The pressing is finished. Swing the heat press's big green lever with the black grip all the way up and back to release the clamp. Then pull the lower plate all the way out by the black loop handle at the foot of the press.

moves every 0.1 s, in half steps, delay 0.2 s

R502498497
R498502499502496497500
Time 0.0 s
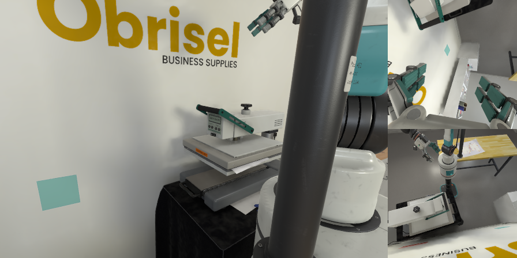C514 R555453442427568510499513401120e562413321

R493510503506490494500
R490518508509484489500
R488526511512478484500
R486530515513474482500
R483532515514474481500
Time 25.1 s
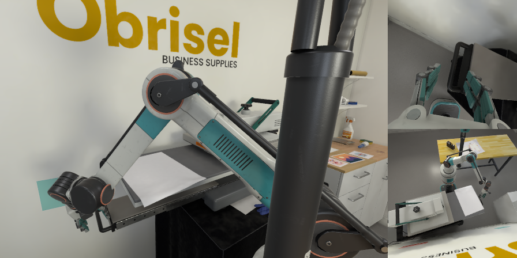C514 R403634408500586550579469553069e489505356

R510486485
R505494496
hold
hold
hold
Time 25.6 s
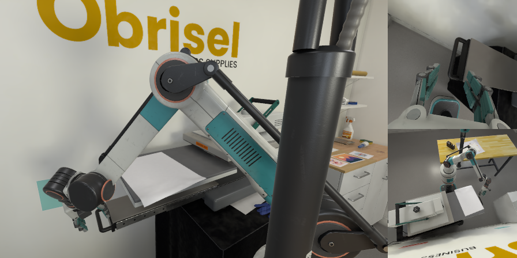C514 R406628402500586551579469553069e494500352

hold
hold
hold
hold
hold
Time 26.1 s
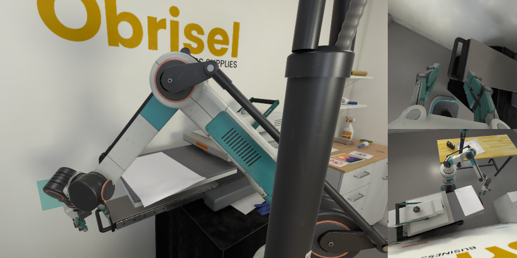C514 R407628402500586551579469553069e494500352

hold
hold
hold
hold
hold
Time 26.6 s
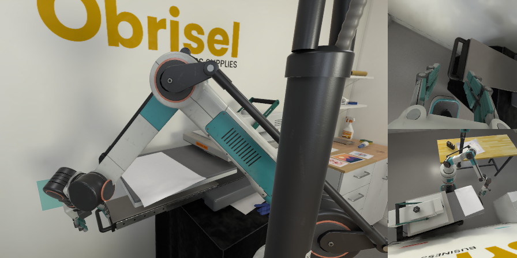C514 R407628402500586551579469553069e494500352

done
